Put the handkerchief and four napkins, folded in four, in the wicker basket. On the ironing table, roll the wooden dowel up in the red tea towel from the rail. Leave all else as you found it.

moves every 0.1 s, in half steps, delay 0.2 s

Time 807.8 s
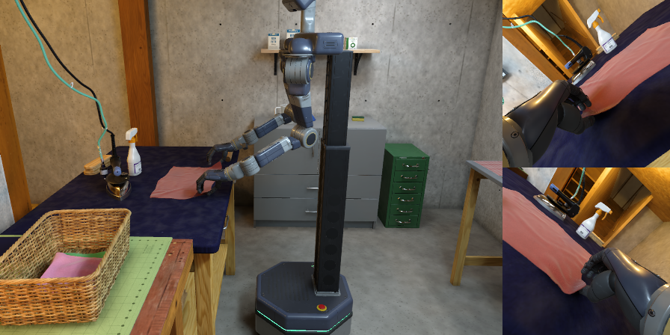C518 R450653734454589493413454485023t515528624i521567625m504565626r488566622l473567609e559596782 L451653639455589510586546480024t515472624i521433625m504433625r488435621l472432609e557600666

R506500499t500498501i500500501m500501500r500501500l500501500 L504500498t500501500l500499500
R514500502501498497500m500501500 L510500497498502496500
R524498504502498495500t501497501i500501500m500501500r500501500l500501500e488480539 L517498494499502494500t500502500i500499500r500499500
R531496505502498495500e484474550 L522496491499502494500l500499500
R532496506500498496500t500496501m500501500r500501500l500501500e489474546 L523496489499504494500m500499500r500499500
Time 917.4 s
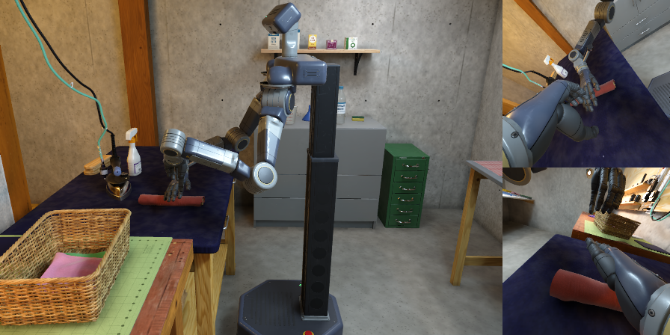C518 R437652609532584456477462410029t556604575i526641600m504653602r482645597l460623585e483612703 L438619573497598518517518403060t515491624i521416625m504416625r488416622l473413609e507606551

R506474513507510505500
R507474519508510507500
R509476522508510507500
R509476527507510505500e517506525
R511478532507508505500
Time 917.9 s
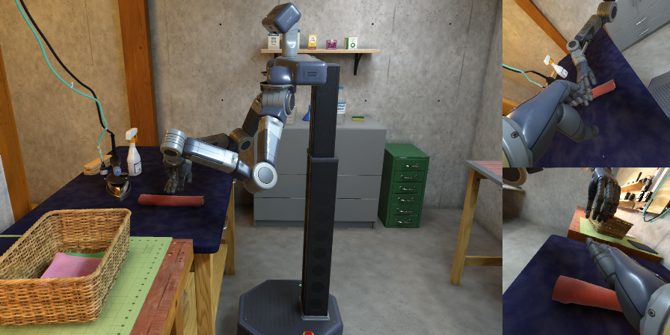C518 R437645613523589459470467411029t556604575i526641600m504653602r482645597l460623585e488616709 L438619573497598518517518403060t515491624i521416625m504416625r488416622l473413609e507606551

R513478536507508505500
R516480541507510505500
R516478546508510507500
R515478548508508507500
R515480553507508505500
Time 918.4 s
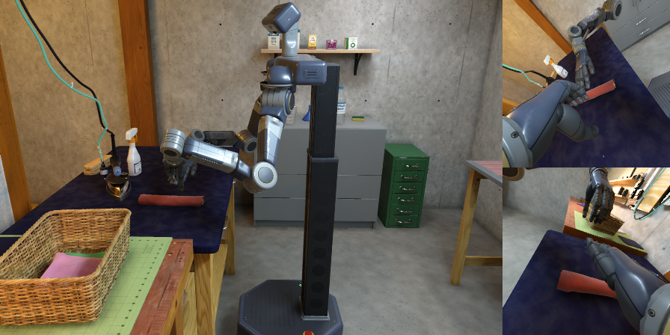C518 R440639623514592464464471412029t556604575i526641600m504653602r482645597l460623585e497619715 L438619573497598518517518403060t515491624i521416625m504416625r488416622l473413609e507606551

R517482556507510505500
R518482560509510505500
R520482564509508505500
R520482568508508507500
R521484570508508507500
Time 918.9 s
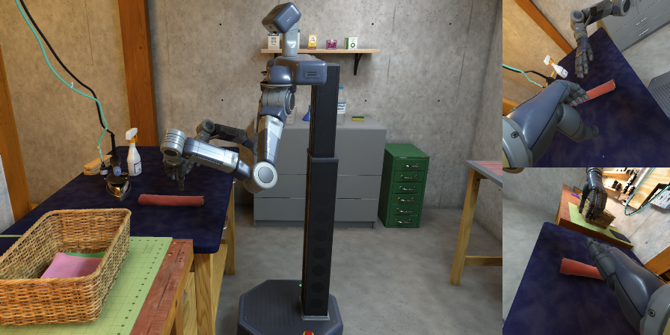C518 R444634639506595470457475413029t556604575i526641600m504653602r482645597l460623585e510623716 L438619573497598518517518403060t515491624i521416625m504416625r488416622l473413609e507606551

R523486573509508505500
R522486576509510505500
R520488573507508505500
R514494547505504502500
R506498517
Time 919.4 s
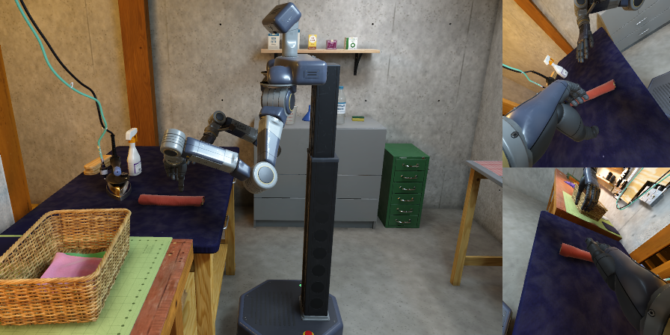C518 R449630658498597476451478416029t556604575i526642600m504653602r482645597l460623585e523626712 L438619573497598518517518403060t515491624i521416625m504416625r488416622l473413609e507606551

hold
hold
hold
hold
hold
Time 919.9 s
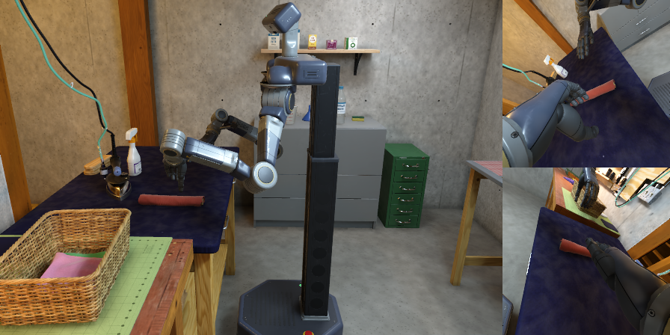C518 R450630661498597478450480416029t556604575i526642599m504653602r482645597l460623585e525626710 L438619573497598517517518403060t515491624i521416625m504416625r488416622l473413609e507606551

hold
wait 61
Ri500502498
hold
Ri501502497
hold
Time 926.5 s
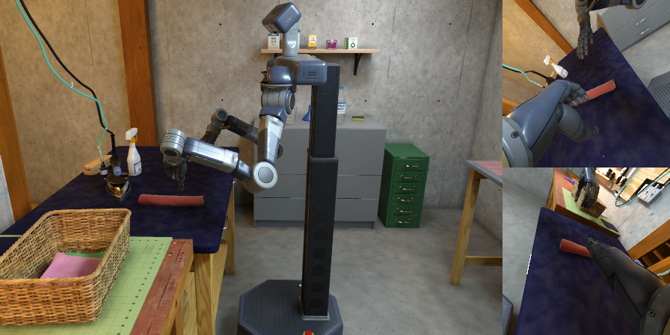C518 R450630661497597478450480416030t556604575i526644596m504653602r482645597l460623585e525626710 L438619573497598517517518403060t515491624i521416625m504416625r488416622l473413609e507606551

Ri500499500
Ri500499501
hold
hold
hold
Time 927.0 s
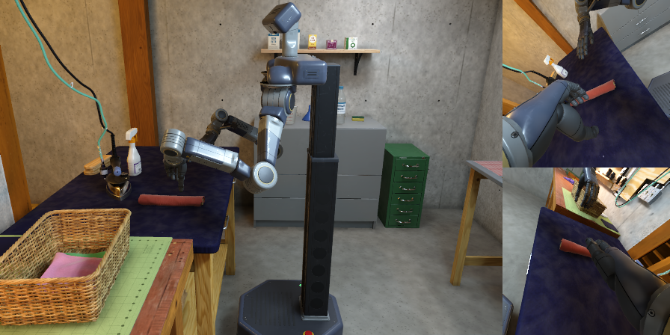C518 R450630661497597478450480416030t556604575i527644596m504653602r482645597l460623585e525626710 L438619573497598517517518403060t515491624i521416625m504416625r488416622l473413609e507606551

hold
hold
hold
hold
hold
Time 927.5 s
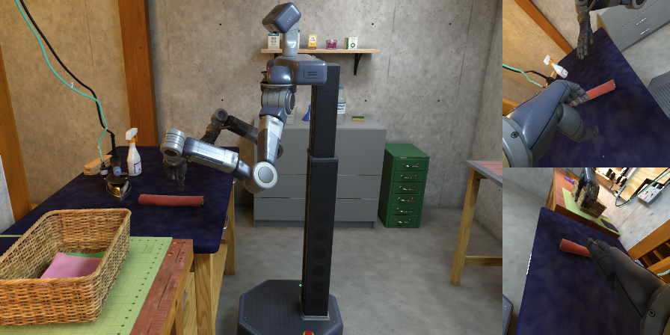C518 R450630661497597478450480416030t556604575i527644596m504653602r482645597l460623585e525626710 L438619573497598517517518403060t515491624i521416625m504416625r488416622l473413609e507606551

hold
hold
hold
hold
hold
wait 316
done
